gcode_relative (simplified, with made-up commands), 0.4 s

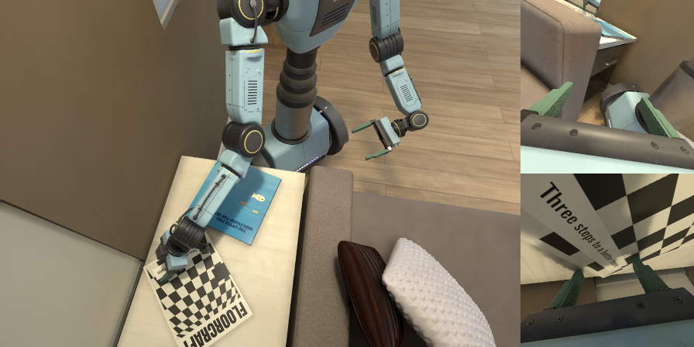R 288 -761 590, -9 -63 -77, 96 -25 10, 80. L 325 68 576, -30 -91 -29, -95 28 11, 110. Camera 585 -574 1505, -37 24 -90, 58 82 -2

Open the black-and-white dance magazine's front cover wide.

T1 G91 G1 X14.1 Y-0.5 Z5.7 A-0.1 B-0.7 C-0.2 S79.8
